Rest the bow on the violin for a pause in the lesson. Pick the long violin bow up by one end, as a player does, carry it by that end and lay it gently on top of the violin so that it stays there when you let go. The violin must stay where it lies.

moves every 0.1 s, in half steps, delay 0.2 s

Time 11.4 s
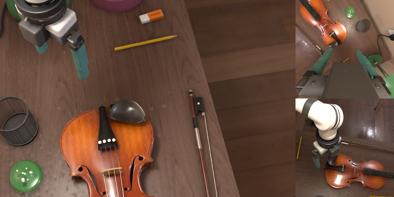C564 R465656343500600500417500556080

hold
R516506500500496500500
R538514502500490500496
R564524503500484500500
R584534504500480500490
R594542502500478500500
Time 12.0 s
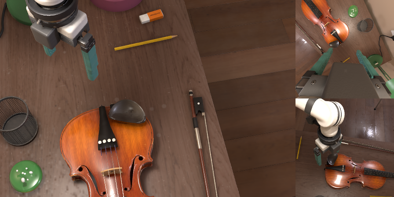C564 R470658343500600500415500552080

R594548502501478498494
R592552504500476497500
R591554502500476497495
R588558503500476497500
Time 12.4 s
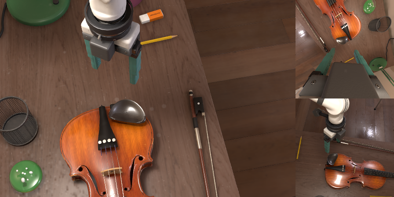C564 R489667344499600500408499538064

R585564503500476497497
R582568503500476497500
R580570503498476499500
R575574502498476499500
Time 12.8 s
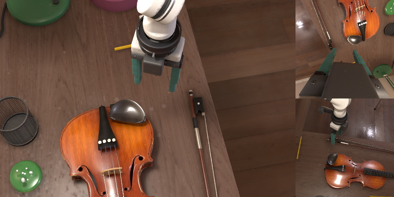C564 R508680344499600500402499521056

R571578501500476497500
R565584501500476497500
R557588502500476497500
R544586501498480499500
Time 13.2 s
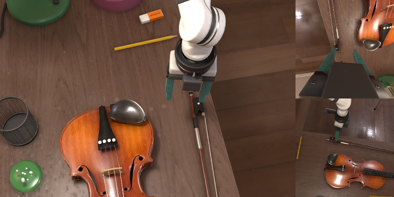C564 R523696345499600501400499504056

R533582499497486497500
R520568499500492497500
R508550499
R503530500
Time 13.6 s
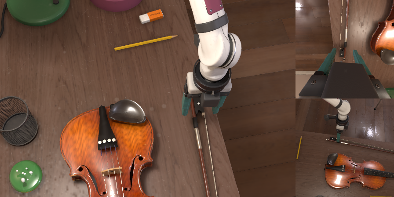C564 R532713345499600500400499492056

R502514501498500499500
hold
hold
R500502497
